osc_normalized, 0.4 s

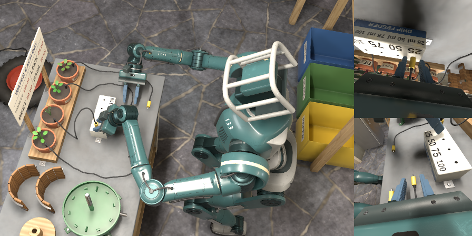R 519 -96 46, -3 79 -61, 100 4 -1, 35. L 613 57 75, 62 -6 -79, 9 100 -1, 31. Base. Camera 270 814 1659, 2 -47 -88, -98 -17 7

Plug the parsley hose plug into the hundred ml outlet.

[-0.017, 0.049, -0.152, 0.000, 0.001, -0.010, 0.46, -0.033, 0.003, 0.023, 0.000, 0.000, 0.000, 0.43, 0.000, 0.000, 0.000]
